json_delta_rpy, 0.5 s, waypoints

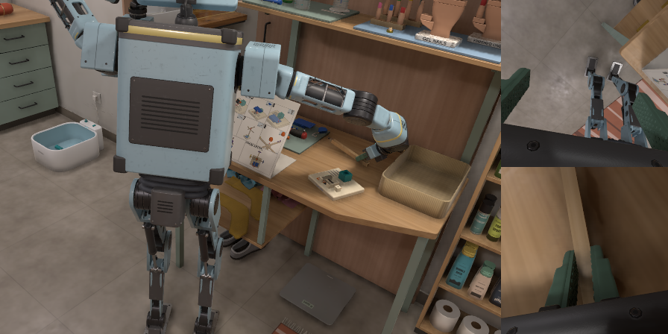R 309 -680 24, 49 47 -73, 70 -71 2, 15. L 380 261 358, 0 0 -100, 0 -100 0, 110. Base. Camera -1281 -305 900, 85 4 -53, 10 -99 8

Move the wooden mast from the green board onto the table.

{"right": {"position": {"x": 0.1, "y": 0.0, "z": -2.5}, "rotation": {"roll": -0.1, "pitch": 0.0, "yaw": 0.0}, "grip": 0.25}, "left": {"position": {"x": -0.1, "y": 0.2, "z": 0.0}}}
